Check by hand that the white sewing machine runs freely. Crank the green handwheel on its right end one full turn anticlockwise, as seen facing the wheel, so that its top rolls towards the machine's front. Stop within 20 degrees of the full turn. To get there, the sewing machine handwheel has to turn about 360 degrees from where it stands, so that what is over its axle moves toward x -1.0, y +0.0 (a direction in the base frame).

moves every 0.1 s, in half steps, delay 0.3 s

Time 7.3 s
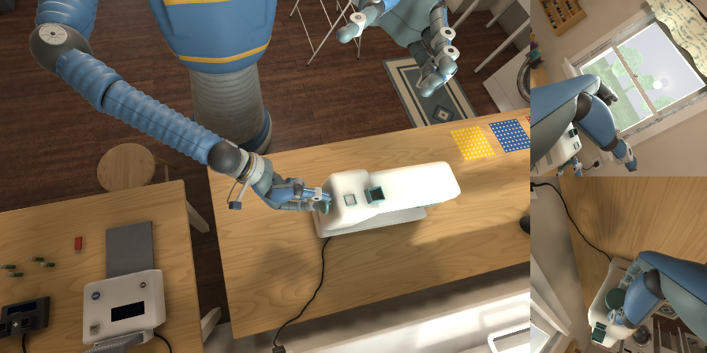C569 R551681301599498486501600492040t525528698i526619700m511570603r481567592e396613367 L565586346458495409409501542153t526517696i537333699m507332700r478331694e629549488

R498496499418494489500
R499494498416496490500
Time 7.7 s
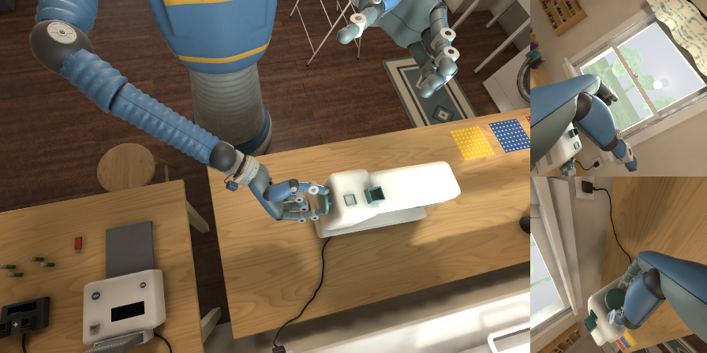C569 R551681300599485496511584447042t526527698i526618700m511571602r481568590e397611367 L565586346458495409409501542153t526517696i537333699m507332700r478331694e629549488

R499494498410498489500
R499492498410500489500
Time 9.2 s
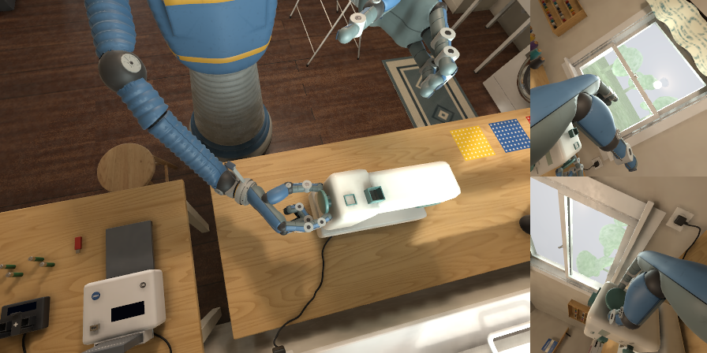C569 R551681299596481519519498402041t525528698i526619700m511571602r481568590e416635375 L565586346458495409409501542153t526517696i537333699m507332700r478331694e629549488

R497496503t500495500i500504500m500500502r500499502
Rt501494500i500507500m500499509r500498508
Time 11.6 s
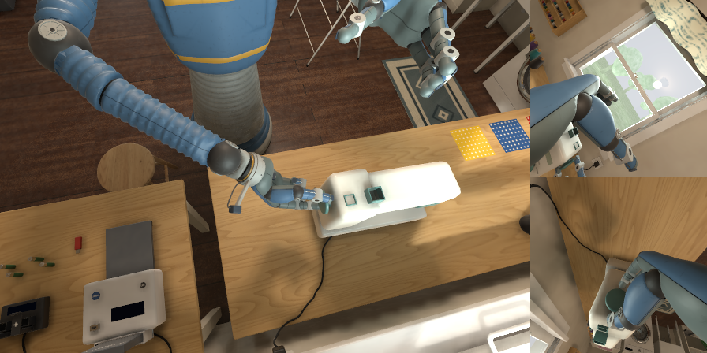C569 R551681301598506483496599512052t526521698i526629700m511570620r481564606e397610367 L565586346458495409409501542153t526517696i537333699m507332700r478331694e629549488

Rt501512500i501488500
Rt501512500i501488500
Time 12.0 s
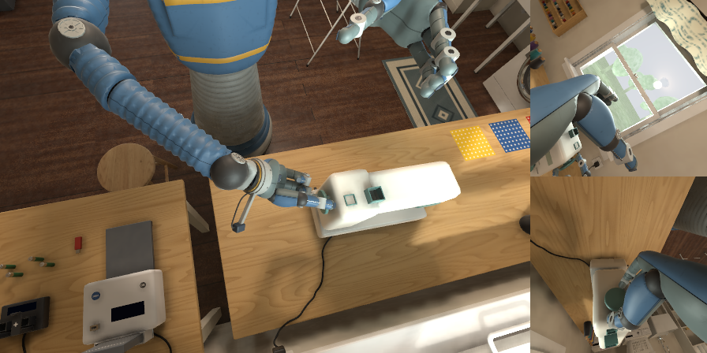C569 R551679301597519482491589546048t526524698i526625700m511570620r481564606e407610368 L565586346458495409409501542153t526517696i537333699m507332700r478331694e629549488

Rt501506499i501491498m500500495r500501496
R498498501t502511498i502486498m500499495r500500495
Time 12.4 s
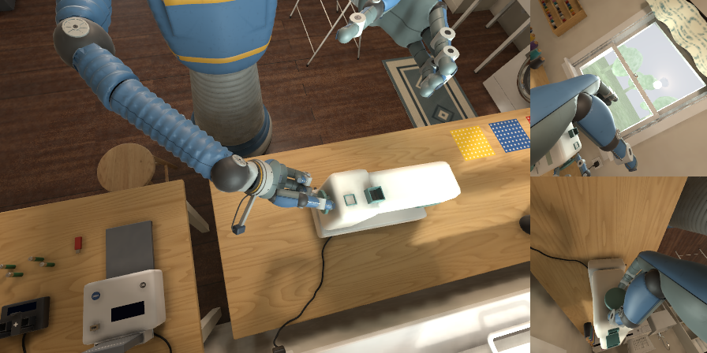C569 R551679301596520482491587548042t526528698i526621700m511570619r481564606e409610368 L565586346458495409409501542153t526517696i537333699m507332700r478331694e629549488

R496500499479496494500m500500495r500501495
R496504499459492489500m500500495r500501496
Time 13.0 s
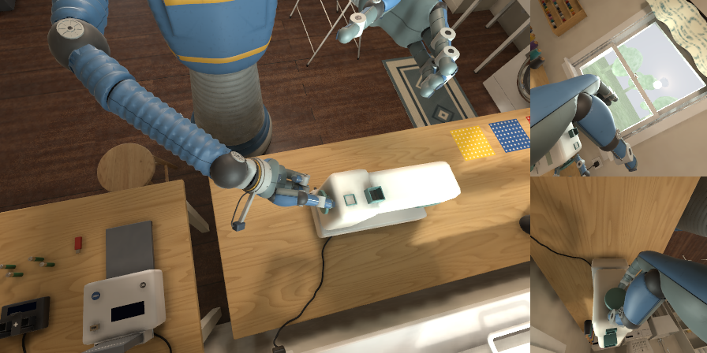C569 R551680301597515482493593537040t525529698i526620700m511569608r481566596e406610368 L565586346458495410409501542153t526517696i537333699m507332700r478331694e629549488

R495504495409490485500m500502498r500502498
R497502497408490487500
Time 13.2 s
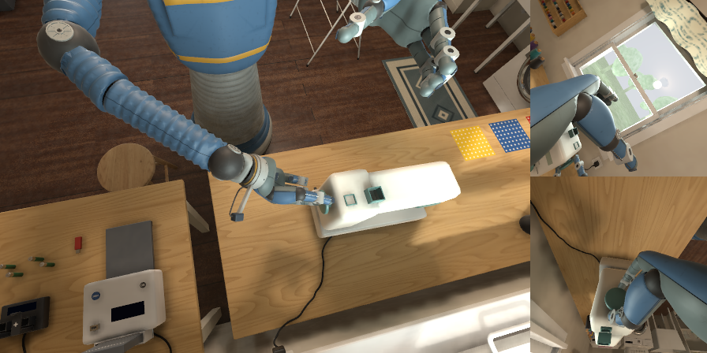C569 R551680301598506483497599516040t525528698i526620700m511569605r481567593e400611367 L565586346458495410409501542153t526517696i537333699m507332700r478331694e629549488

R499500498408490487500m500502499e539474500
R497498495408492488500e560480501
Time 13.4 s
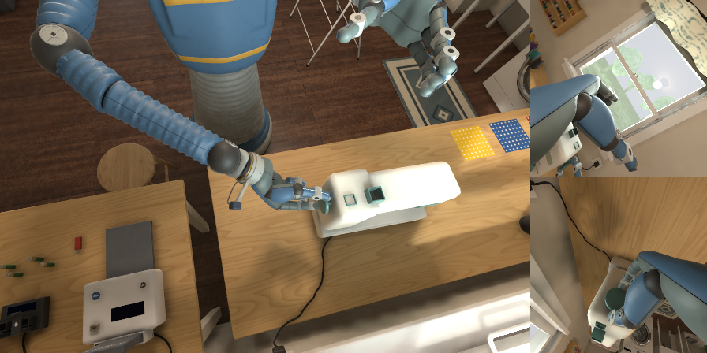C569 R551681301599497486502600492040t524528698i526619700m511569603r481567591e395613367 L565586346458495410409501542153t526517696i537333699m507332700r478331694e629549488

R497496495408494488500
R497494495410496489500
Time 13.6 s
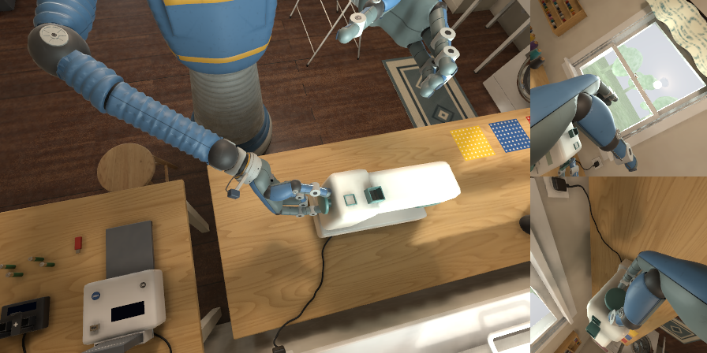C569 R551681301599490490507594467041t524527698i526619700m511571602r481569591e394613367 L565586346458495409409501542153t526517696i537333699m507332700r478331694e629549488

R498492493409498491500
R498492493409498491500t504516498
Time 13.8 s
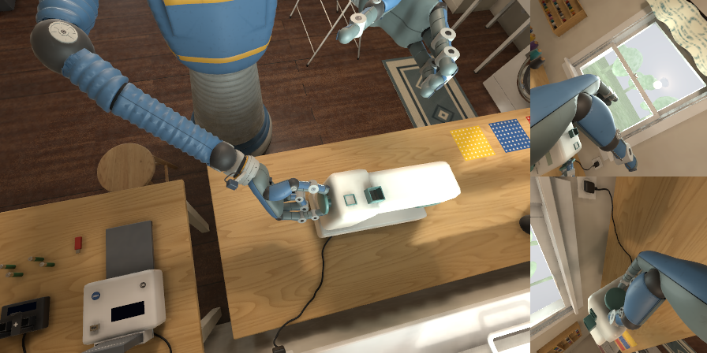C569 R551681301599484497512583445042t525527698i526619699m511572602r481569590e398610367 L565586346458495409409501542153t526517696i537333699m507332700r478331694e629549488

R497492495410498489500
R497492495412500489500
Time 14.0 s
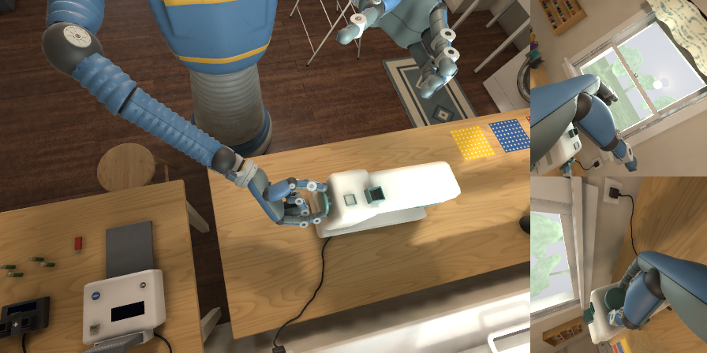C569 R551681300598481503515566426042t525528698i526619700m511572602r481569590e402612367 L565586346458495409409501542153t526517696i537333699m507332700r478331694e629549488

R497492497422500490500
R496492501436502492500
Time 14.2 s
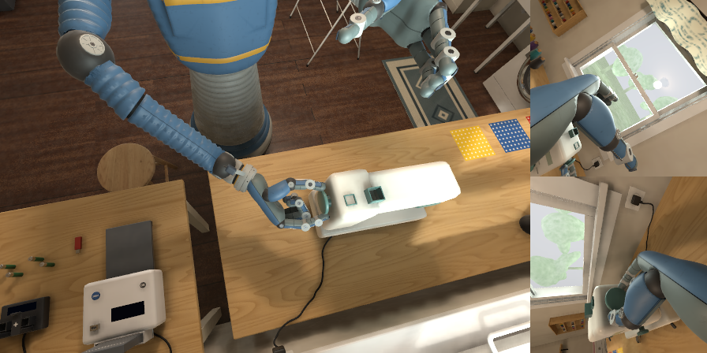C569 R551681300598480509517545412042t525528698i526619700m511572602r481569590e405617368 L565586346458495409409501542153t526517696i537333699m507332700r478331694e629549488

R497492503460502494500
hold
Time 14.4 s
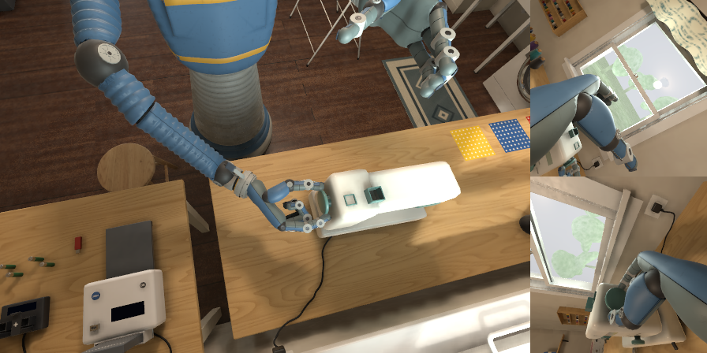C569 R551681300597480514519527406042t525528698i526619699m511572602r481569590e409625370 L565586346458495409409501542153t526517696i537333699m507332700r478331694e629549488

hold
hold
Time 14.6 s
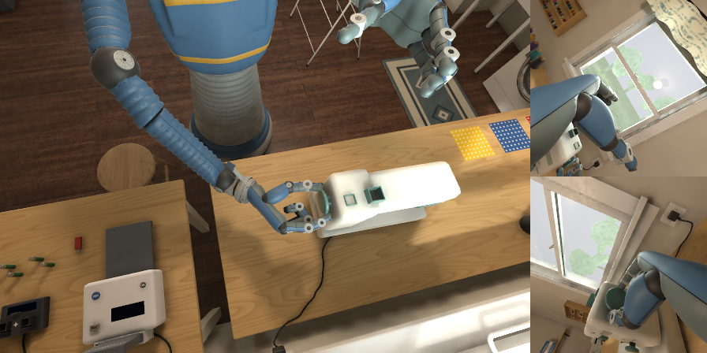C569 R551681299596482519520503402042t525528698i526619700m511572602r481569590e414631373 L565586346458495409409501542153t526517696i537333699m507332700r478331694e629549488

hold
Rt503510499i501490499
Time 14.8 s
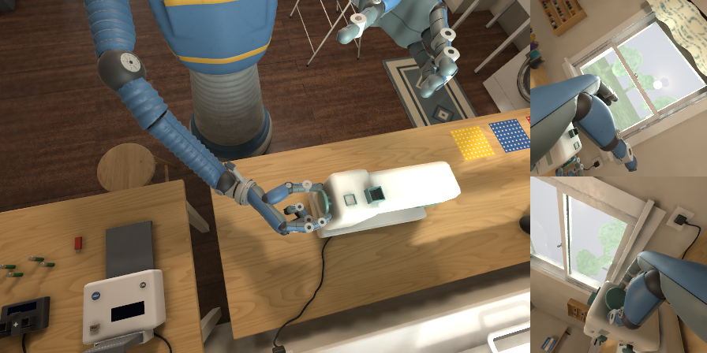C569 R551681299596482520520498402041t525528698i526619700m511572602r481569590e416634374 L565586346458495409409501542153t526517696i537333699m507332700r478331694e629549488

Rt501503500i500497500
Rt500499500i500501500
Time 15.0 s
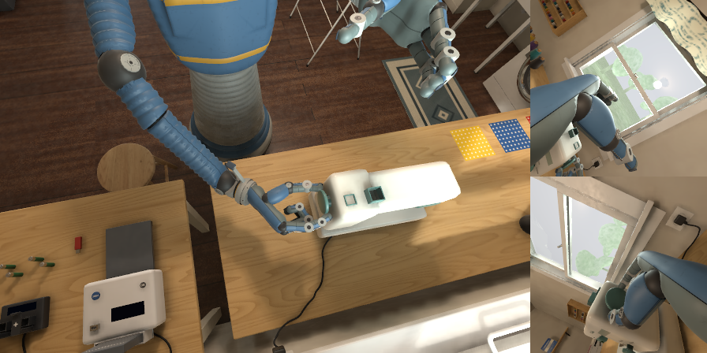C569 R551681300596481519519498402041t525528697i526619700m511572602r481569590e416634374 L565586346458495409409501542153t526517696i537333699m507332700r478331694e629549488

R497494503t500498500i500502500
Rt501497500i500503500
Rt501495500i500504500m500500501r500500501
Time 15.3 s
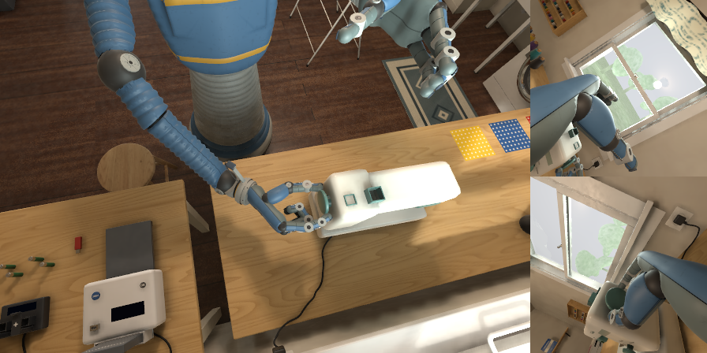C569 R551681300596481519519499402042t525528698i526620700m511572602r481569590e416634374 L565586346458495409409501542153t526517696i537333699m507332700r478331694e629549488

Rt501493500i500507500m500499508r500498507
Rt501496500i500505500m500497512r500498508
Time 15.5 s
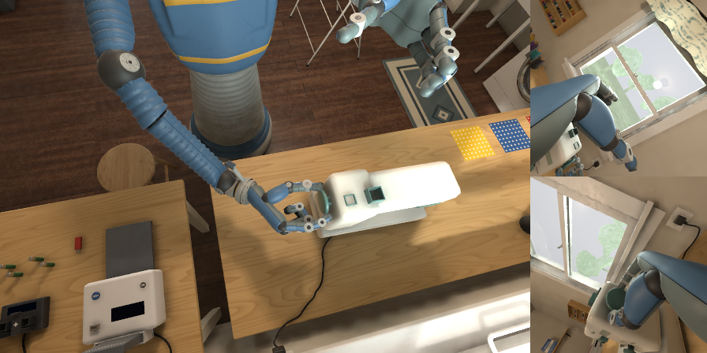C569 R551680300596481519519498402044t524526698i526622700m511572602r481569590e416634374 L565586346458495409409501542153t526517696i537333699m507332700r478331694e629549488

Rt501499500m500498512r500499509
Rm500500509r500498508
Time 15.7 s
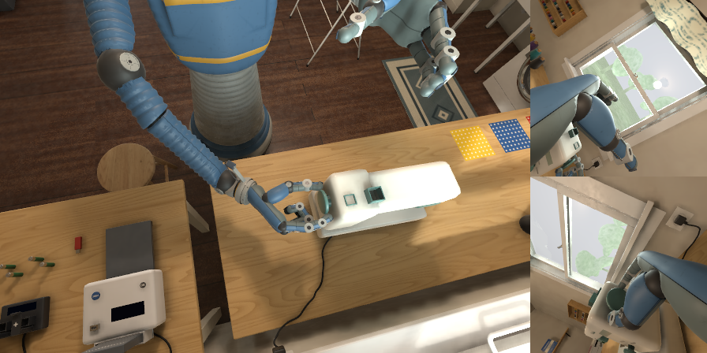C569 R551680300596481519519499402048t525524698i526624700m511572602r481569591e416634374 L565586346458495409409501542153t526517696i537333699m507332700r478331694e629549488

R495496503504500499500r500498507
R495496503524500502500m500501503
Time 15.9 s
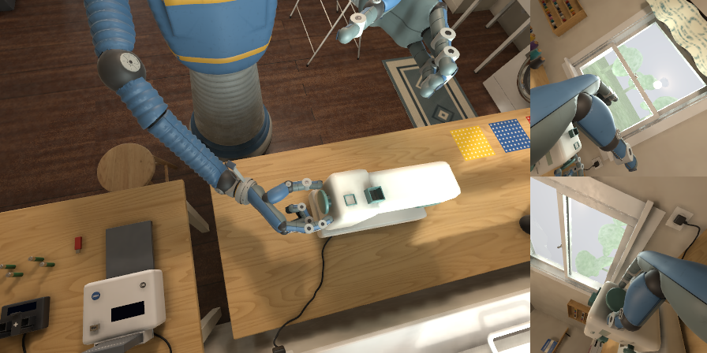C569 R551681300596481519519499402053t526520698i526628700m511570610r481567597e416634374 L565586346458495409409501542153t526517696i537333699m507332700r478331694e629549488

R497496505548502504500t500501500
R496496507572502508500r500500501
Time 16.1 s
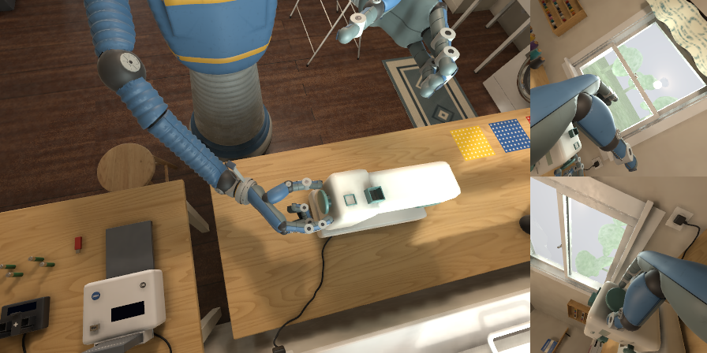C569 R551681300596481519519499402052t526520698i526628700m511569616r481566602e416634374 L565586346458495409409501542153t526517696i537333699m507332700r478331694e629549488

R497494512586502510500
R496494514592500512500
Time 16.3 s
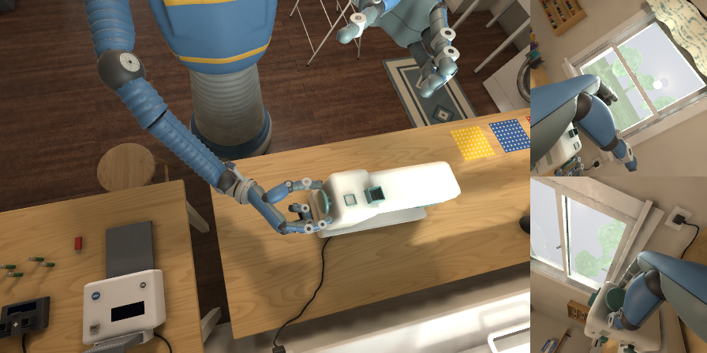C569 R551681299596480519519501402053t526521698i526628700m511570619r481565606e415634374 L565586346458495409409501542153t526517696i537333699m507332700r478331694e629549488

R496494514594502510500
R496494514596502513500
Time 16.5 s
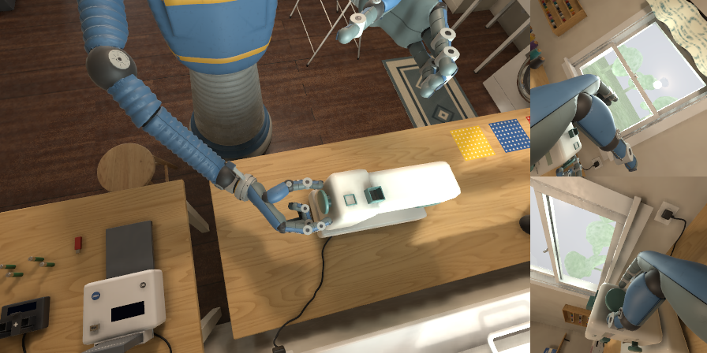C569 R551681299597479514518519403052t526521698i526628700m511570619r481565606e411629371 L565586346458495410409501542153t526517696i537333699m507332700r478331694e629549488

R498492516594502512500
R500488515592502513500
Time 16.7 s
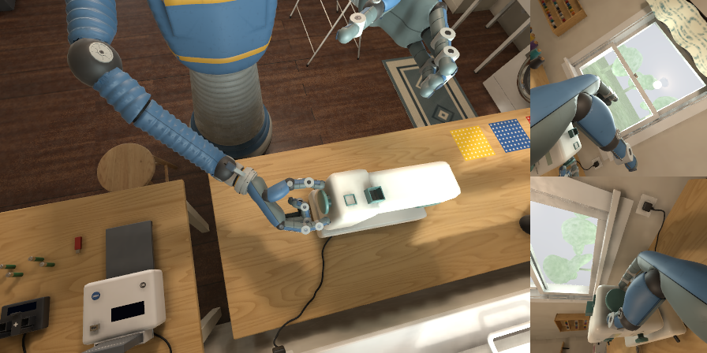C569 R551681299597479507516543411052t526521698i526628700m511570619r481565607e406621369 L565586346458495410409501542153t526517696i537333699m507332700r478331694e629549488

R499486512587504514500e457528499
R496486507587506516500e464548503
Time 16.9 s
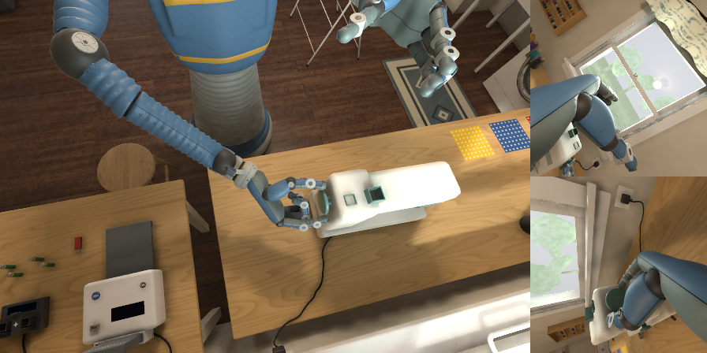C569 R551681300598480501514565425052t526521698i526628700m511570619r481565607e402614368 L565586346458495410409501542153t526517696i537333699m507332700r478331694e629549488

R494482509589508517500
R496484514591508515500
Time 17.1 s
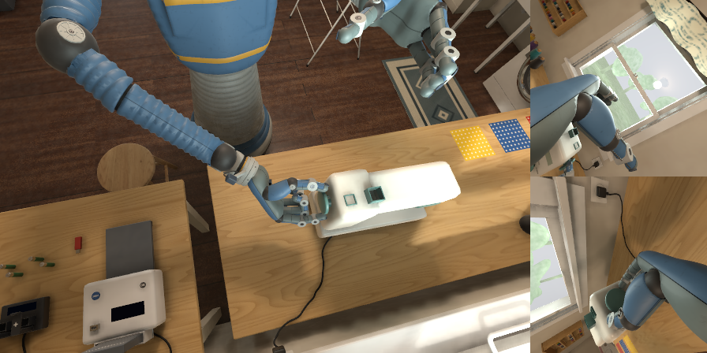C569 R551681300598483495511583445052t526521698i526628700m511570619r481565607e400609367 L565586346458495410409501542153t526517696i537333699m507332700r478331694e629549488

R499482512592510513500
R501484511587510514500
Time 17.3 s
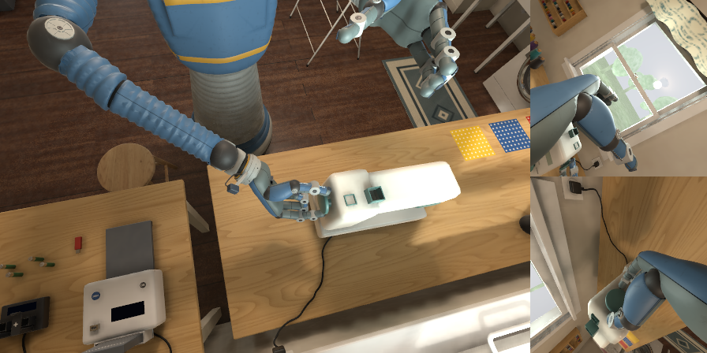C569 R551681300599490489506594466052t526521698i526629700m511570619r481565607e397609367 L565586346458495410409501542153t526517696i537333699m507332700r478331694e629549488

R502484507581510515500
R501484504565508513500
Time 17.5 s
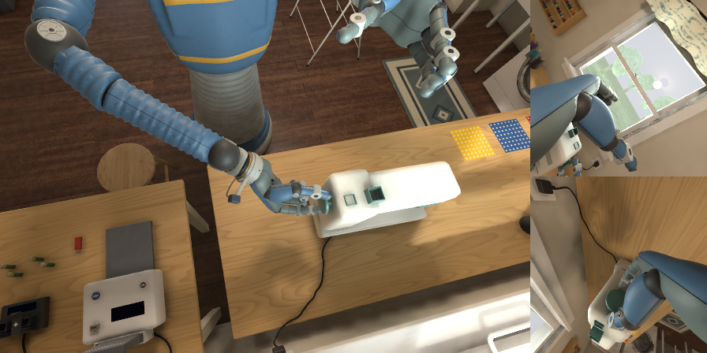C569 R551681300599496486502599484052t526521698i526629700m511570619r481565607e395610367 L565586346458495410409501542153t526517696i537333699m507332700r478331694e629549488

R501486502547508510500t500504500i500496500
R499490502528506505500t500512500i500488500
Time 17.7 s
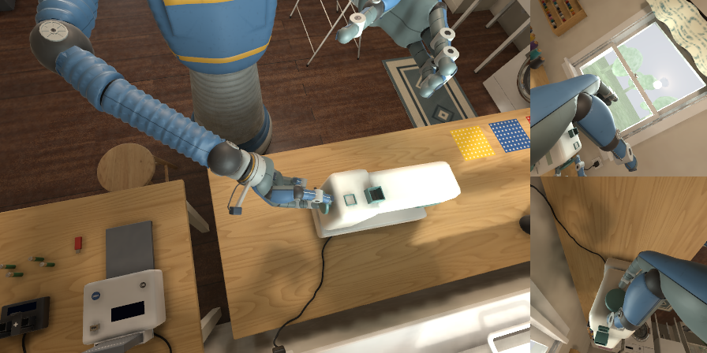C569 R551681301598507482496599516052t526521698i526629700m511570619r481565607e398611367 L565586346458495409409501542153t526517696i537333699m507332700r478331694e629549488

Rt500512500i501488500
Rt500504501i500499500
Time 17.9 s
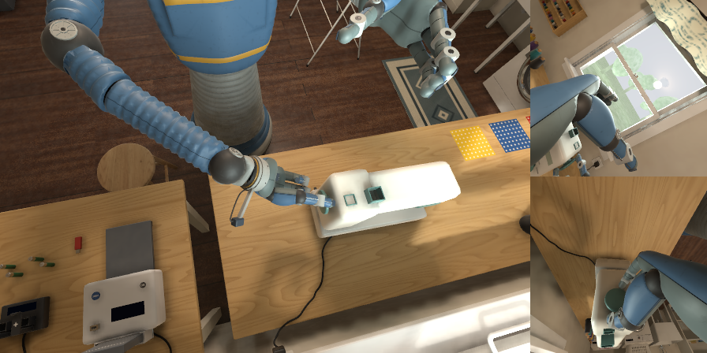C569 R551680301597515482492593536052t526521698i526629700m511570619r481565607e404611367 L565586346458495409409501542153t526517696i537333699m507332700r478331694e629549488

Rt501501500i501496499m500500499r500500499
Rt501506499i501491499m500499495r500500495
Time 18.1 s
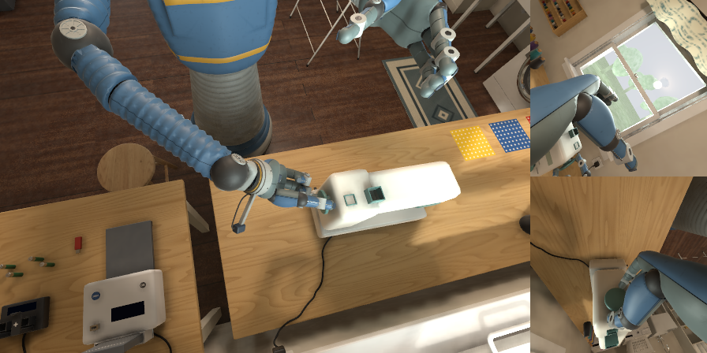C569 R551680301596520482491588546045t526526698i526623700m511570619r481565607e408610368 L565586346458495409409501542153t526517696i537333699m507332700r478331694e629549488

R498498501498500499500t502510498i502487498
R496500499482496497500m500499495r500500495
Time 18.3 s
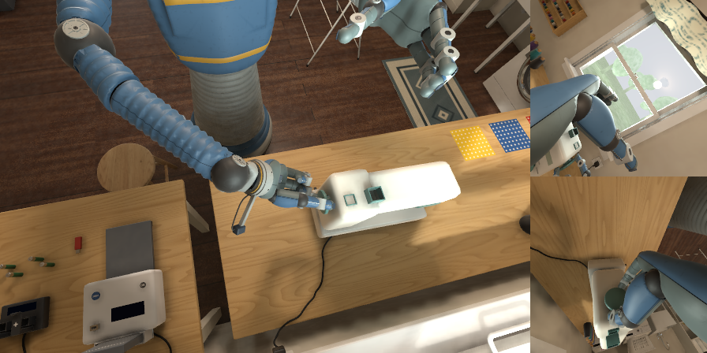C569 R551679301596520482491587548042t526528698i526622700m511570619r481565607e409610368 L565586346458495409409501542153t526517696i537333699m507332700r478331694e629549488

R496502499463494492500t501515498i502485498m500500495r500500495
R495506497439490486500m500500495r500501495
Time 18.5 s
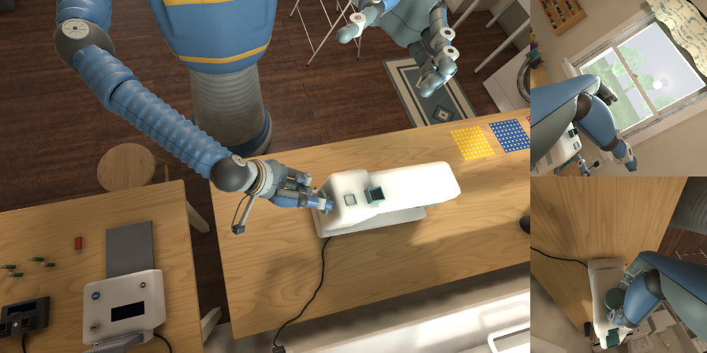C569 R551679301596520482491587548042t526528698i526621700m511570618r481565606e409611368 L565586346458495409409501542153t526517696i537333699m507332700r478331694e629549488

R495508497424488482500m500500495r500501496e441522497
R495508497414486482500m500500495r500501496
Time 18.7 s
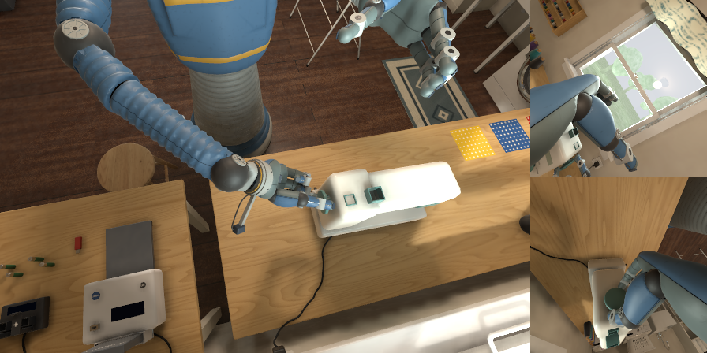C569 R551680301596519482491588547040t527528698i527620699m511569614r481565601e408611368 L565586346458495409409501542153t526517696i537333699m507332700r478331694e629549488

R495506495411488483500m500500495r500501496
R497504495409488485500
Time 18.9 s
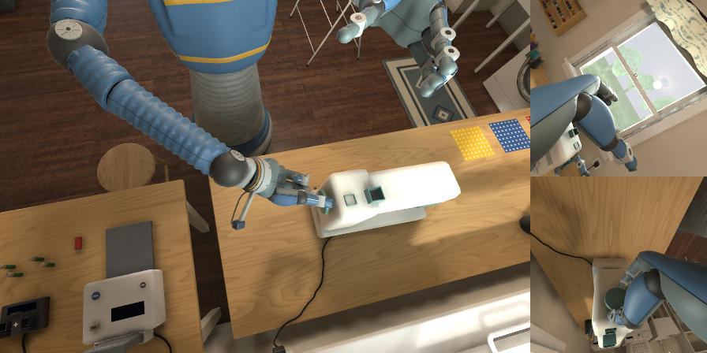C569 R551680301597514482493594534040t525529698i526620699m511569610r481565598e404611367 L565586346458495410409501542153t526517696i537333699m507332700r478331694e629549488

R499502498408490487500t504514498m500501497r500502497
R499500498410490487500e535478499
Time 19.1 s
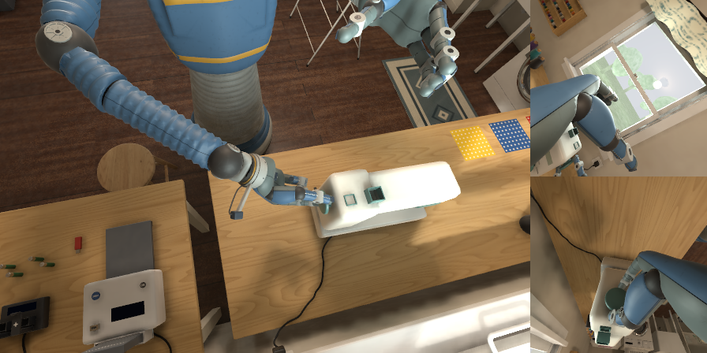C569 R551680301599504483498599512040t524529698i526620699m511569607r481566595e398612367 L565586346458495410409501542153t526517696i537333699m507332700r478331694e629549488

R499498496412492488500m500502498r500502498e560468501
R497496495412494489500
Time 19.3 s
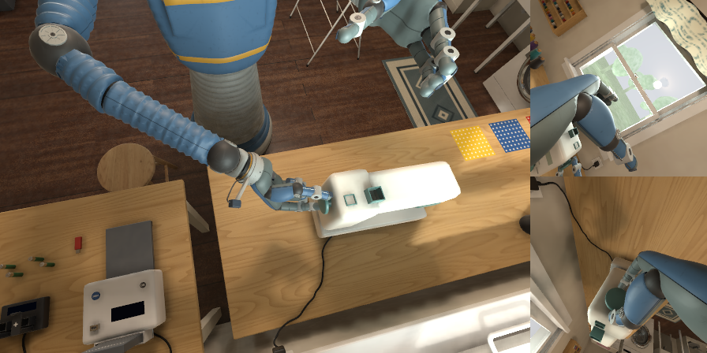C569 R551681301599496487503599488040t524528698i526620699m511569604r481567593e394614367 L565586346458495409409501542153t526517696i537333699m507332700r478331694e629549488

R497496495412496489500e560528509
R498494493409498491500
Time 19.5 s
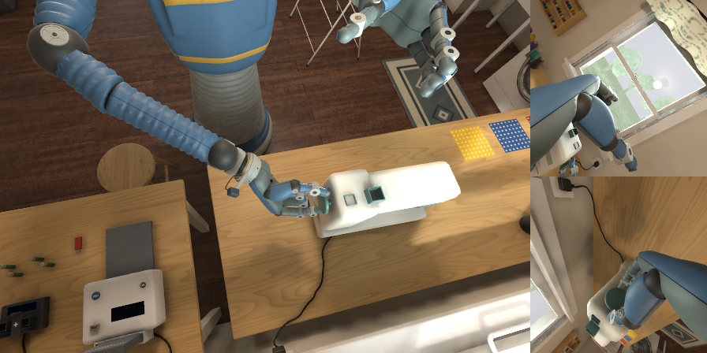C569 R551681301599489491508593463041t525528697i526619699m511570603r481568591e395612367 L565586346458495409409501542153t526517696i537333699m507332700r478331694e629549488

R498492493409498491500
R498492493408498488500
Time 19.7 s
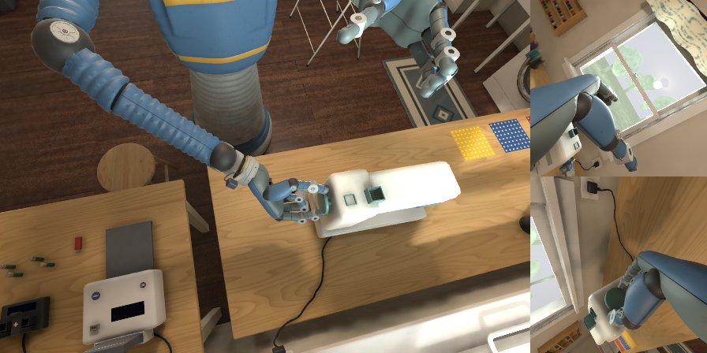C569 R551681300599483497512581443041t525528697i526619699m511572602r481569590e400610367 L565586346458495409409501542153t526517696i537333699m507332700r478331694e629549488

R497492495410500489500
R499492498418500489500
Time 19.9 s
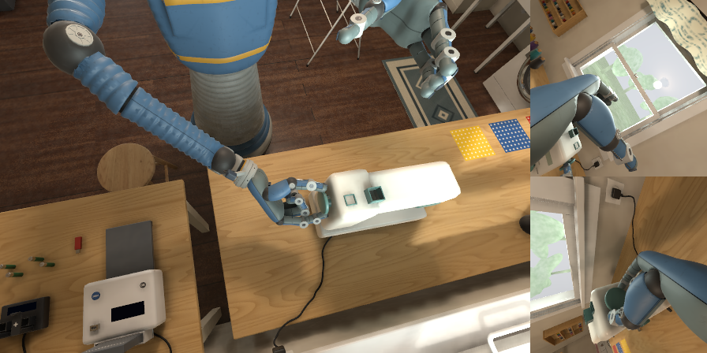C569 R551681300598481503515564425041t525528697i526619699m511572601r481569590e404613368 L565586346458495409409501542153t526517696i537333699m507332700r478331694e629549488

R498490499430502490500t505515499
R498492501454502492500
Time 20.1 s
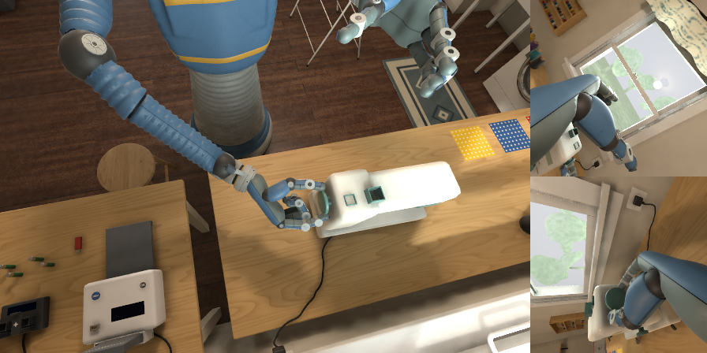C569 R551681300598480510518543411041t525528697i526619699m511572601r481569590e407619369 L565586346458495409409501542153t526517696i537333699m507332700r478331694e629549488

hold
R497492503492504498500
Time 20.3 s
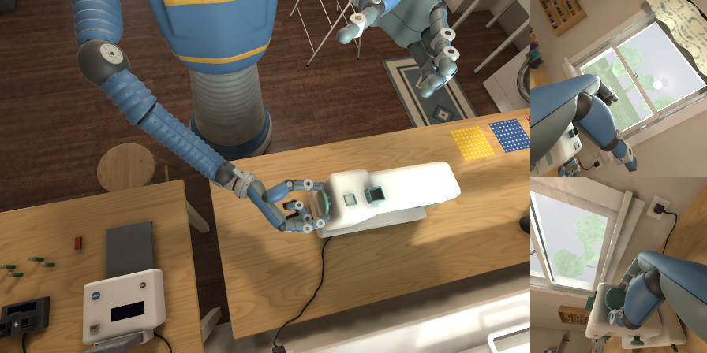C569 R551681300597480516520519404042t525528697i526619699m511572601r481569590e411627371 L565586346458495409409501542153t526517696i537333699m507332700r478331694e629549488

hold
hold
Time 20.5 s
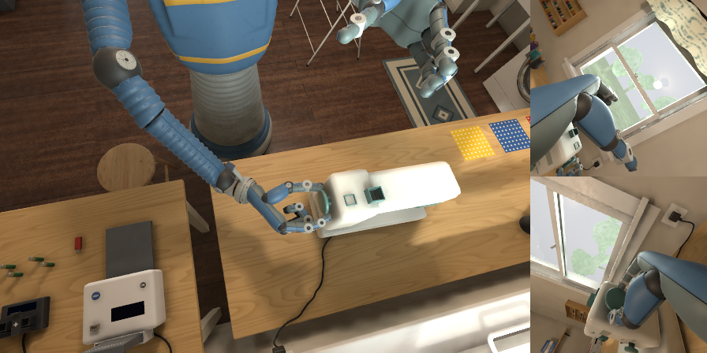C569 R551681299596481520520502402042t525528698i526619699m511572601r481569590e416632374 L565586346458495409409501542153t526517696i537333699m507332700r478331694e629549488

hold
Rt503509499i501492499
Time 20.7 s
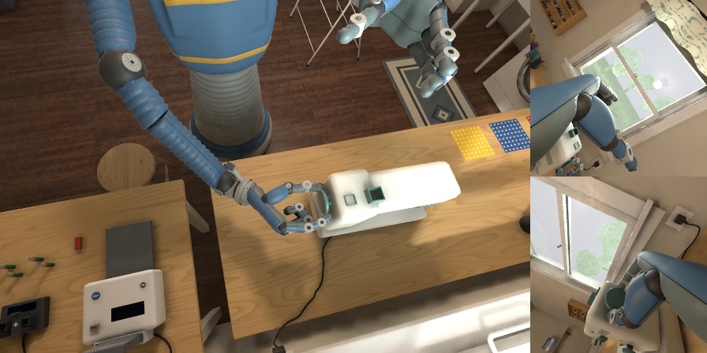C569 R551681299596481520520498402041t525528698i526619700m511572601r481569590e416634374 L565586346458495409409501542153t526517696i537333699m507332700r478331694e629549488

Rt500501500i500499500
Rt500499500i500501500
